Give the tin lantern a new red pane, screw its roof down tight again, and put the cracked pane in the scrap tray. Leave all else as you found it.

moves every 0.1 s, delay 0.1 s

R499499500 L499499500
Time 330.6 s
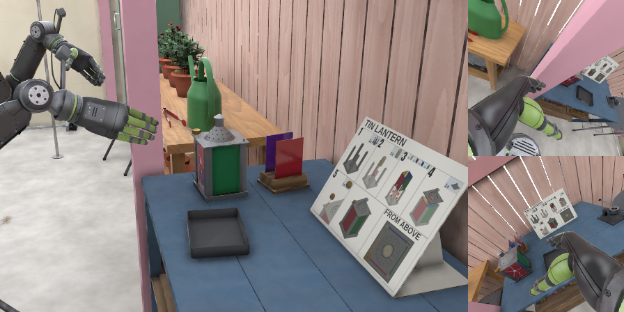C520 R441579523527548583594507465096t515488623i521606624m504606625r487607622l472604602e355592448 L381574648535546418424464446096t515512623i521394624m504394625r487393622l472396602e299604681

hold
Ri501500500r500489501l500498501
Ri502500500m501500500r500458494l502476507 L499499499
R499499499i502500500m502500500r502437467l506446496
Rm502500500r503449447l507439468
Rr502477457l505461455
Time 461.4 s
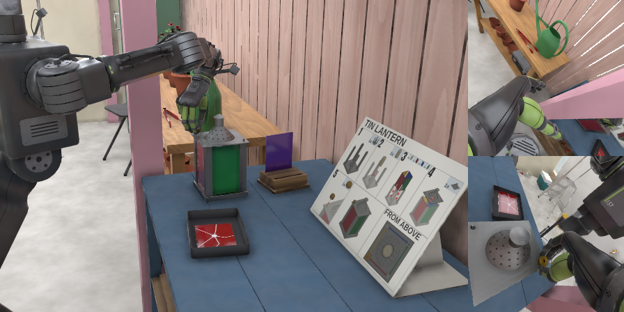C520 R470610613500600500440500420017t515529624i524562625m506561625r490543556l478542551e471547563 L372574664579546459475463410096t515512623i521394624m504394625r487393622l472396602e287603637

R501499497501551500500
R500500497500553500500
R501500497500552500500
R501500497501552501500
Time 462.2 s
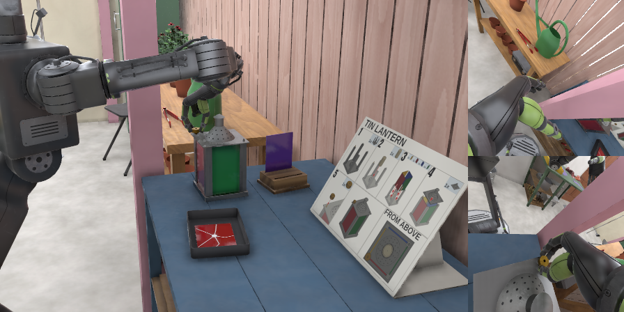C520 R471610613500600499412501548017t514530624i524563625m506562625r490543556l478542551e486546532 L372574663579546459474463410096t515512623i521394624m504394625r487393622l472396602e287604637

R500499497501547501500
R499500497501542501500e490459490
R499500497501535500500
R498499497500525500500
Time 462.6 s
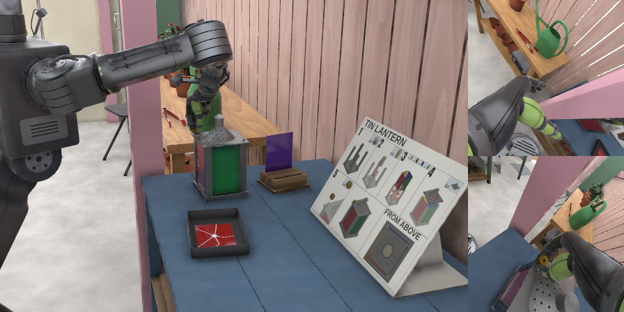C520 R471610613500600500469500595017t516531624i524564625m506563625r490543556l478542551e483528522 L373574663579546459474464410096t515512623i521394624m504394625r487393622l472396602e287604636

R499499497500518500500
R499500497500515500500e479468518
R499500497500515500500e484477514
R499499497499515500500t501510497i499494498e491488507
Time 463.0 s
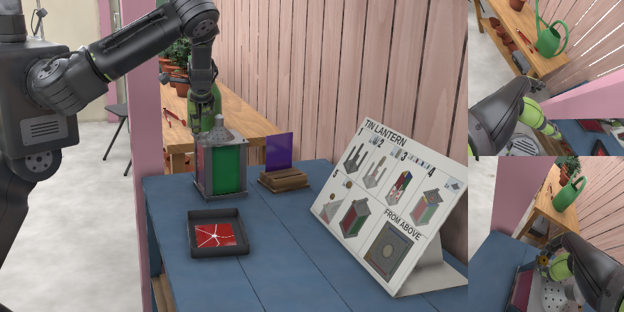C520 R471610612500600500497500600017t516531624i524564625m506563625r490543556l478542551e476515528 L372574664579546459475463410096t515512623i521394624m504394625r487393622l472396602e287604637

R499500497499514500500e496495504
R498500497500517500500e503504499
R498500497500525499500e513519493
R499500497500532499500e518530494
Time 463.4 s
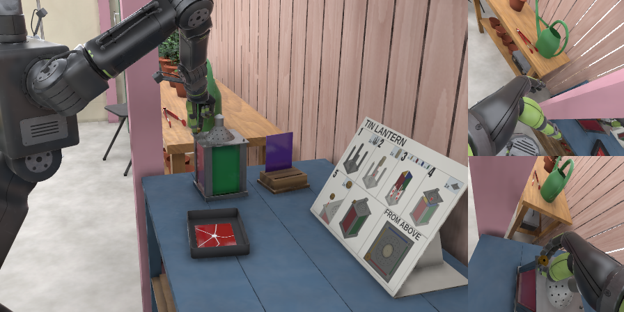C520 R471610612499600500522500598017t516531624i524564625m506563625r490543556l478542551e478518527 L372574664579546459475463410096t515512623i521394624m504394625r487393622l472396602e287603637

R500499497500537500500e515531503
R500499497500545500500
R500500498500550500500
R500500498500552499500e486499544
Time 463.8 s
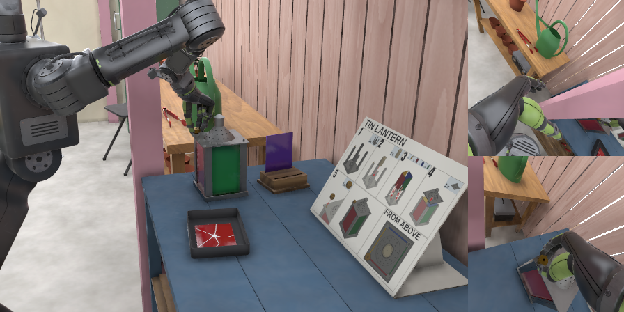C520 R471610612499600500573501568017t517531624i524564625m506562625r490543556l478542551e480526534 L372574663579546459475464410096t515512623i521394624m504394625r487393622l472396602e287603636

R500499498500544499500t499510497
R500499497500524499500
hold
hold
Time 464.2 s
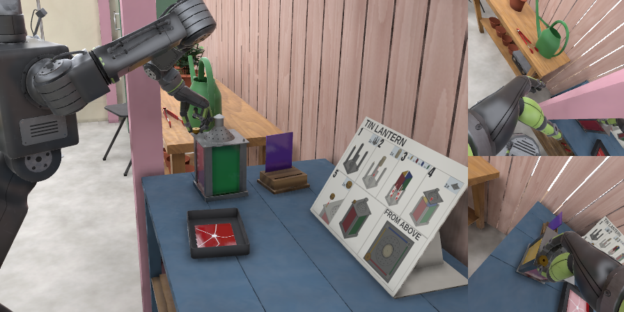C520 R471610612501600500597499525017t517530624i524563625m506561625r490543556l478542551e476526544 L372574664579546459475463411096t515512623i521394624m504394625r487393622l472396602e287603637

hold
R500499498500500500500
Rt498511497
hold
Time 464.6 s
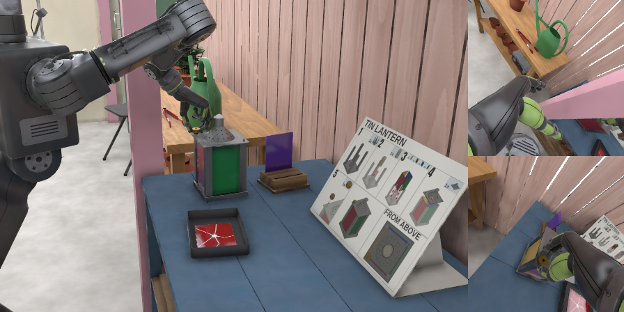C520 R471610612500600500597499524017t517530624i524563625m506561625r490543556l478542551e476526544 L372574663579546459475464410096t515512623i521394624m504394625r487393622l472396602e287603637

hold
R500499498500493500500t499508498i499496499m500496498
R500499498500485500500t500502500i500499500m500499500
R501499498500469500500t500499500i500501500m500501500
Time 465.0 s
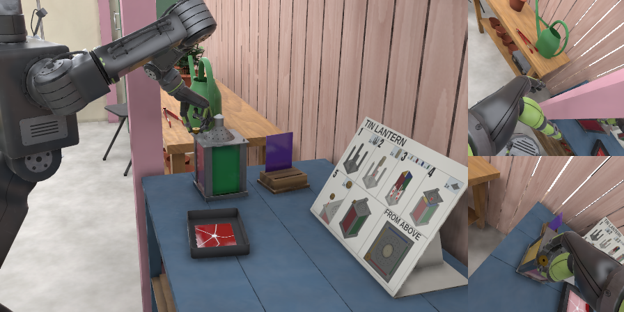C520 R471610612500600500595500530017t517530624i524564625m506561625r490543556l478542551e476526543 L372574664579546459475463410096t515512623i521394624m504394625r487393622l472396602e287603637

R500499498499454500500t499497500i500503500m500503500e514502461
R500499498500447500500t499495500i500505500m500507500e512502458
R499499499501447500500t499495500i500506500m500509500r500499502l500499501
R498499499501456500500t499497500m500506501r500498506l501498505e503498476
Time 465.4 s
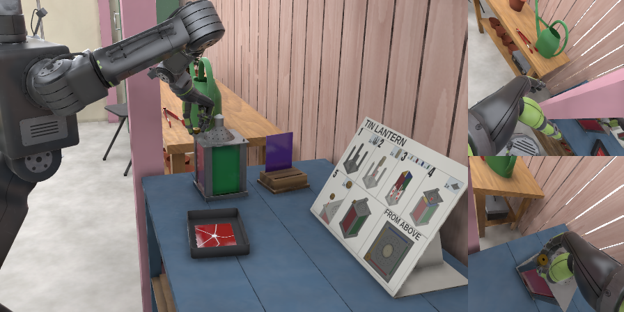C520 R471610612500600499558501581026t516526624i524568625m506566625r490543556l478542551e481527529 L373574663579546459474464410096t515512623i521394624m504394625r487393622l472396602e287603637

R499498500501467500500i500501500m500502500r500498504l500498504
R499498500501472500500r500497504
R500498499501474500500r500499505l500499505
R501498499501475500500t499500500e508517490
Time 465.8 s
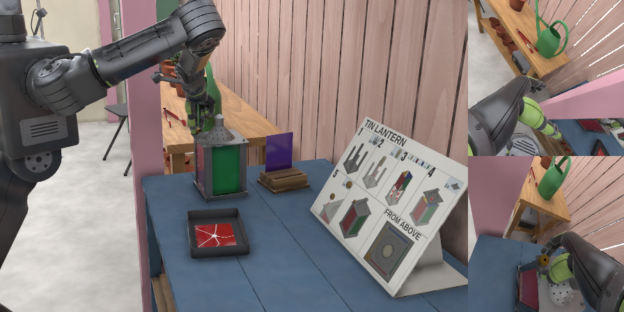C520 R471610612500600499508501600031t516524624i524570625m506570625r490539562l478539556e482525522 L372574664579546459475463410096t515512623i521394624m504394625r487393622l472396602e287604637

R501498499501475500500e514535486
R501499498500474500500r500500502e515545487
R500500498500473499500r500500501e511543494
R499499499500468499500e508545502
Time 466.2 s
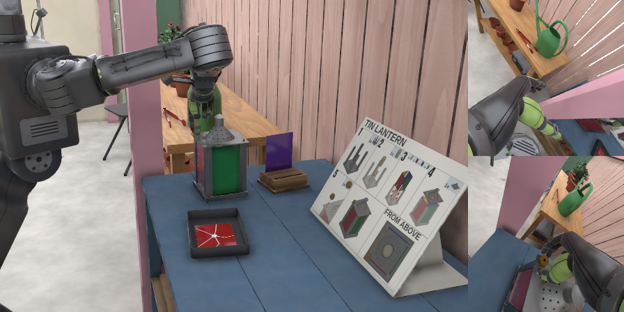C520 R471610612500600499471500596031t515524624i524570625m506570625r490540566l478539559e488542517 L373574663579546459475464410096t515512623i521394624m504394625r487393622l472396602e287603637

R500499499500462500500e505546510
R500500499500457500500
R500500499500452500500
R499499499500448500500
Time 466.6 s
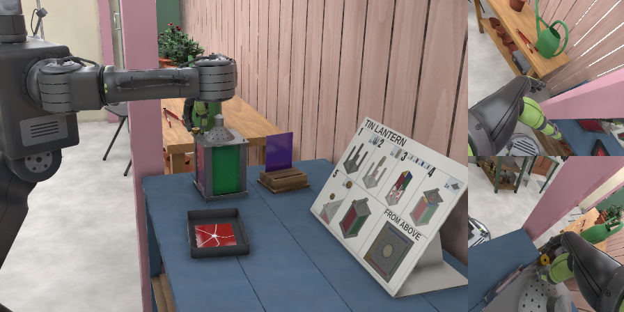C520 R471610612500600499421500561031t515524624i524570625m506570625r490540566l478539559e488557526 L373574663579546459475464410096t515512623i521394624m504394625r487393622l472396602e287603637

R499499499500446500500
R499499500500447499500e484498554
R499499500500447499500
R500498499500446498500e477493551
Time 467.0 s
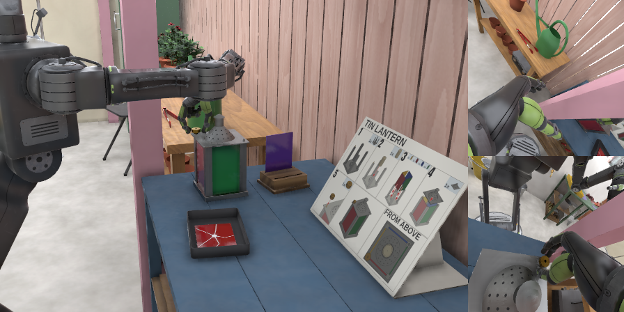C520 R471610613499600501401499486031t515524624i524570625m506570625r490540566l478539559e482558547 L372574664579546459475463410096t515512623i521394624m504394625r487393622l472396602e287604637

R500499499499446498500
R501499499499447498500e475490539 Le500501500
R500499499499446498500e476480530
R501498498500452498500e482476523
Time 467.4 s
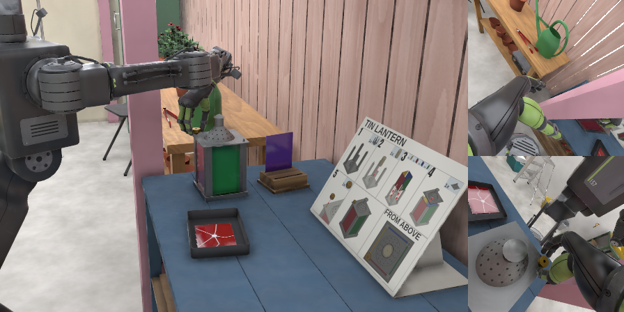C520 R470610613498600500433499426031t515524624i524570625m506570625r490540566l478539559e474556560 L372574664579546459475463410096t515512623i521394624m504394625r487393622l472396602e287604636

R502498498500473498500
R502499498500491499500
R501499498
hold
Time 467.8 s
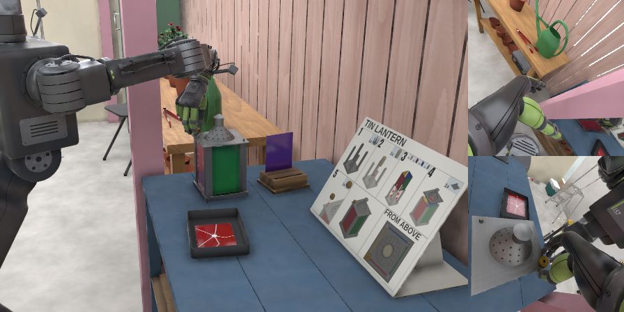C520 R471610613500600500462500408031t515524624i524570625m506570625r490540566l478539559e470550565 L372574663579546459475463410096t515512623i521394624m504394625r487393622l472396602e288604637

Rt500505500i500495500m500496500
hold
Rt500505500i500495500m500496500
Rt500500499i500495500m500496500
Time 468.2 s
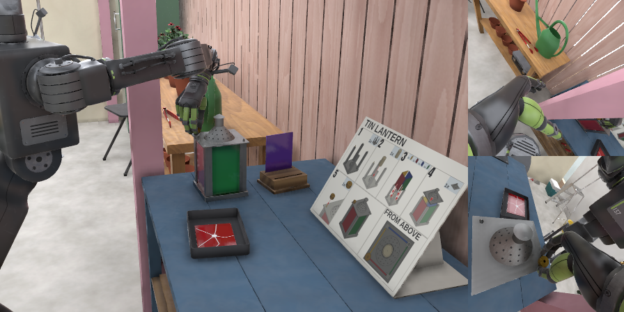C520 R471610613500600500462500408023t515527625i524565625m506566625r490540566l478539559e470550565 L372574663579546459474464410096t515512623i521394624m504394625r487393622l472396602e288604637

Rt500501500i500499500m500498501
Rt500505499i499499499m500499500
Rt501510498i499497499m500499499r500500497l501501498
Rm500498498l501501497
R500499498500507500500t501510498i500495499m500497499r500500497
R500499498500527500500t501511498r500500497l501500498
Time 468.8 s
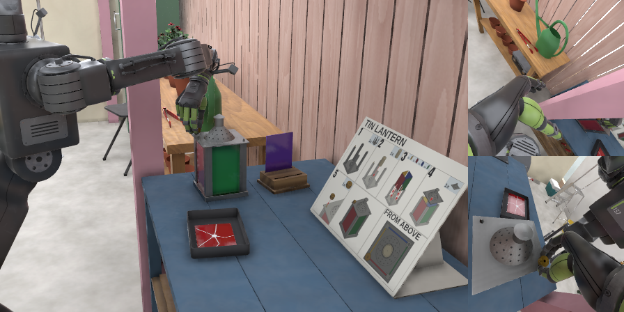C520 R471610613500600500461500408019t515529624i524563625m506564624r490540563l479540557e470550565 L372574664579546459475463410096t515512623i521394624m504394625r487393622l472396602e288604637

R500499498500546500500m500497499r500500497l501500498e512505485
R500499497500553500500t502511497i499495498m500496498r500500497l500500498
R500499497501555500500t502513496i498494498m500495498r500500497l500500498e524499463
R500499498501555501500t503512496l500500498
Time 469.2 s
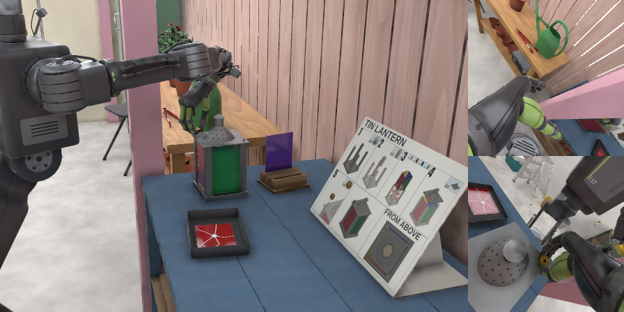C520 R471610613501600499413500451018t514530624i524562625m506564624r490540560l479540555e477552555 L373574663579546459475463410096t515512623i521394624m504394625r487393622l472396602e288604637

R500498498501555501500r500501497l500501498e523495451
R500499498501555500500t504512497l500501498
R500499498501555500500
R500498498501556500500e511486450
